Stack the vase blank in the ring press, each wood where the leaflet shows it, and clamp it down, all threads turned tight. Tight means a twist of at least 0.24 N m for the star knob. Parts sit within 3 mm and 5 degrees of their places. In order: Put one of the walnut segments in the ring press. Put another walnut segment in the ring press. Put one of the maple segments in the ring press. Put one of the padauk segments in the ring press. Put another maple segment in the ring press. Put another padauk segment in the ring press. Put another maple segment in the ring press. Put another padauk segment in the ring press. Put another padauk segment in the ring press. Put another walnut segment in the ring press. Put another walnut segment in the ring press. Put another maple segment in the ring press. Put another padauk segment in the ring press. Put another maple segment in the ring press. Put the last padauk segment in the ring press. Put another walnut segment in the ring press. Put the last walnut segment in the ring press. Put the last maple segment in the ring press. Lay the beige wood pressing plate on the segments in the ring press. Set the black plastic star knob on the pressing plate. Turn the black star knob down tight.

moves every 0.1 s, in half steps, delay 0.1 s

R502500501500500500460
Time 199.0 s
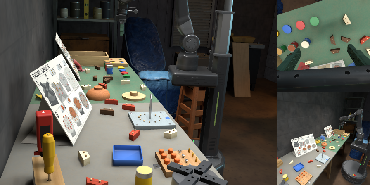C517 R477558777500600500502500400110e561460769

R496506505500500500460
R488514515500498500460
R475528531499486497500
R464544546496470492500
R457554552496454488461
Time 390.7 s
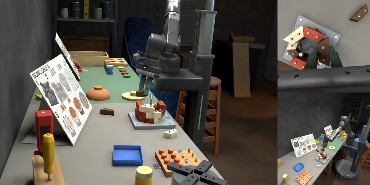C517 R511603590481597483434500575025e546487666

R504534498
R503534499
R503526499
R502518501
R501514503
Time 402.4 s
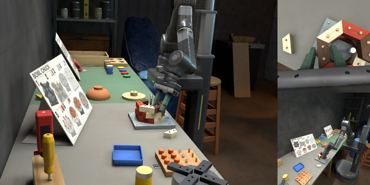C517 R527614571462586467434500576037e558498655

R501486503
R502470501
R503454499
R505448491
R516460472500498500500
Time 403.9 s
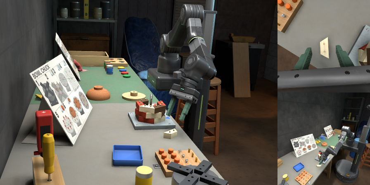C517 R543613545465587464428500569056e567515645

hold
R496516500500500500492
R491536495500502500500
R489560491500504500500
R490570489
R492560493498502499500
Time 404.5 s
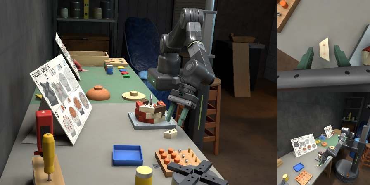C517 R541625543465587465429500571048e566524641

R494538499
R496518502
R499504502
hold
R499498502500500500460
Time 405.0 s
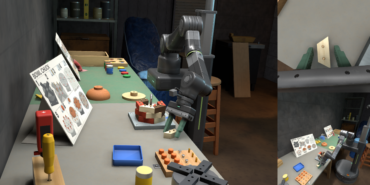C517 R540630542465587465430500571048e566528639

R499498502500500500460
R499498502500500500460
hold
R501498503500500500467
hold
hold
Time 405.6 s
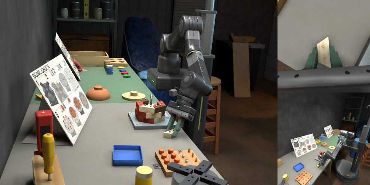C517 R540630542465587465430500571025e566528639

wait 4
R499482502
R499462502
R498432508500506500500
R493408517500516500500
R485394538500534500500
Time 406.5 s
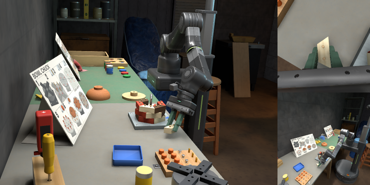C517 R540619543463587466432500574025e566519643

R476396560500552500500
R470408582502560501500
R466422598502562501500
R461438609502564501500
R459454617502564501500
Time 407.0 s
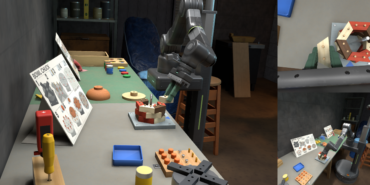C517 R533595563452587487476501597025e565500654

R460478620502562501500
R463500615503560499500
R471532589503548499500
R481558561502532501500
R490558533500518500500
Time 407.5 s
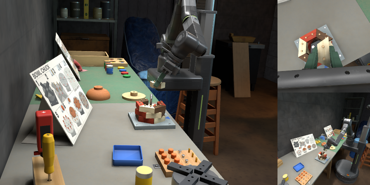C517 R524595591452587513527500596025e561494659

R496540514
R499520506
hold
R499498502500500500500
hold
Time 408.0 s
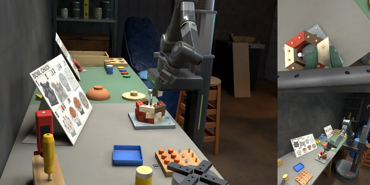C517 R523603594453587516532500595025e560495657

R500502500
R500514500
R500528500
R499536497
R498534496
R498526496
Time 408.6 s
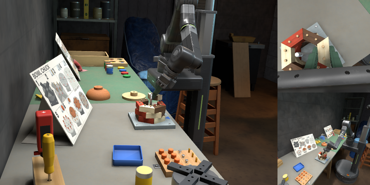C517 R523609594453587516532500595025e560500654

R498520499
R499514502
R501512503
hold
hold
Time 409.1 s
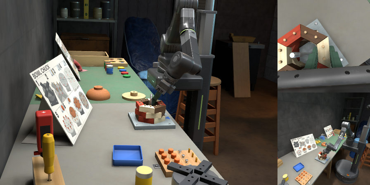C517 R523614593453587516532500595025e561502652

hold
R499500502500500500512
hold
hold
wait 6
R499482502
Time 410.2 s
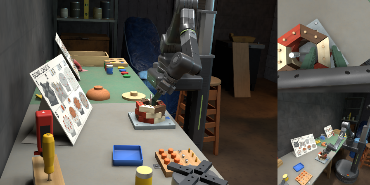C517 R523614593453587516532500595037e561502652

R500466504
R498454511500502500500
R494452522
R482464554499508497500
R472482588497516494500
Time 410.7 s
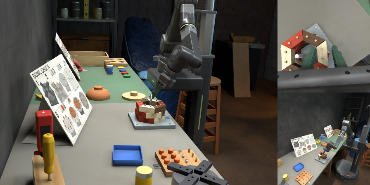C517 R522604597453587517533500594037e559493659

R467496608496526491500
R467506615495534488527
R466514617495536488500
R466516617493536489500
R467518615492536490500
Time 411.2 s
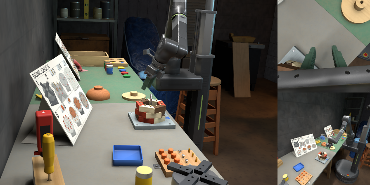C517 R512606630469592523561500579064e550481672

R467518615492536490500
R467516615492536490500
R466516612492534490500
R469516605492528493500
R472514595495520497500
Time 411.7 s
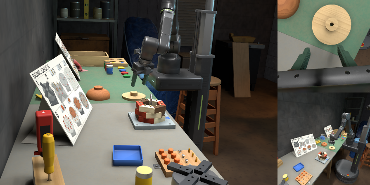C517 R504611661485596523583500556064e539474683

R480508569498510499500
R487504541
R493502519500500500500
hold
hold
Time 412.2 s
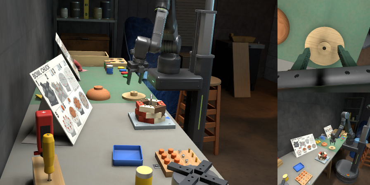C517 R501613672487597522586500552064e535472687

hold
R502514501
R503532499
R504550498
R502560497
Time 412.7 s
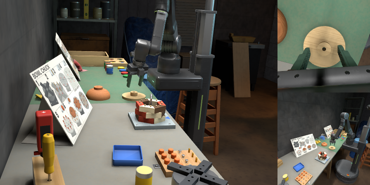C517 R501619671486597522586500552064e533477680

R501550498
R502532501
R501516503
hold
hold
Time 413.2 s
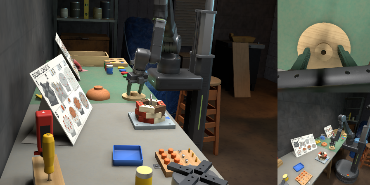C517 R501628671486597522586500552064e531483673

R502498501500500500460
R502498501500500500460
R500498500500500500460
R499500502500500500460
R501500503500500500490
R501500503500500500490
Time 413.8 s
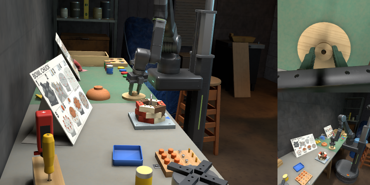C517 R501628671486596523586500552039e531483673

R501500503500500500490
hold
hold
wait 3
R500484500
R500462500
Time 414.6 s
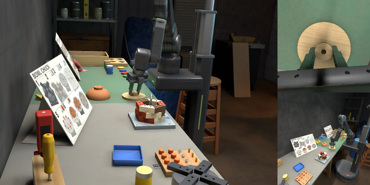C517 R501625671486596523586500552038e531482674

R502432492500496500500
R506408478500488500500
R511402453500474500500
R516408426500462500500
R521424405500454500500
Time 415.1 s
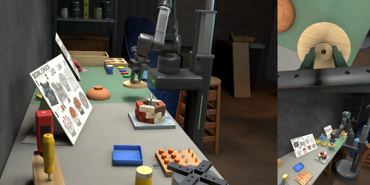C517 R503603660482597519574500567038e541469690

R523440393500450500500
R525454387500448500500
R526462385500446500500
R527466383498446499500
R526464381498446499500
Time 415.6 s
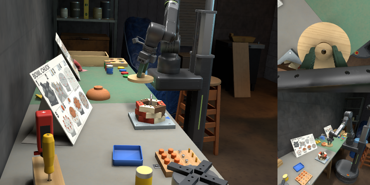C517 R511590625475597508528499596038e548471686

R526466381499446502500
R528468382497448501500
R529474380498450499500
R528482382498452499500
R525504394498464499500
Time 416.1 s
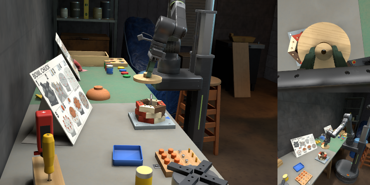C517 R517583594474597496483500599038e552479673

R522522415499476502500
R512532449499488502500
R504530481498496499500
R501518498
hold
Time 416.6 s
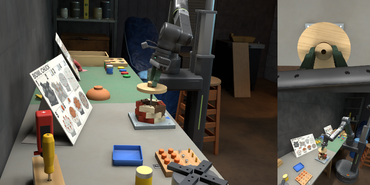C517 R520590581475597493472500596038e553488664

hold
hold
R498506503
R498516503
R499518502
R499514502
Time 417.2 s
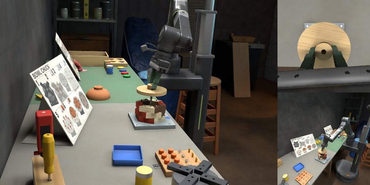C517 R520593581475597493472500596038e553489663

R501512503
R501510503
hold
R499500502
hold
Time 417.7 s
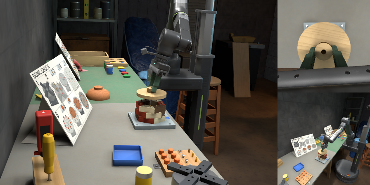C517 R520596581475597493472500596038e553490662

hold
R499512502
R499526502
R501534503
R501532503
R501526503
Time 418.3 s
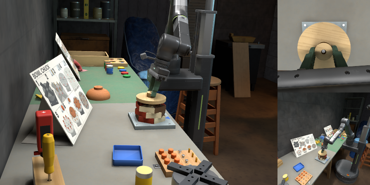C517 R520603581475597493472500596038e553493659

R499516502
hold
hold
R501500503500500500518
hold
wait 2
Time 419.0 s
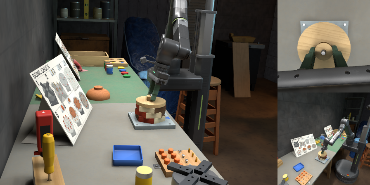C517 R520605581475597493472500596047e552494658

R499498502
hold
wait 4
R501482503
R498464503
R489452510
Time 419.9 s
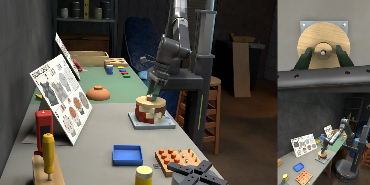C517 R520601581475597493472500596056e552492660

R474448520
R444462539499504502500
R416480560499508502500
R402494572499512502500
R398502575500516504504
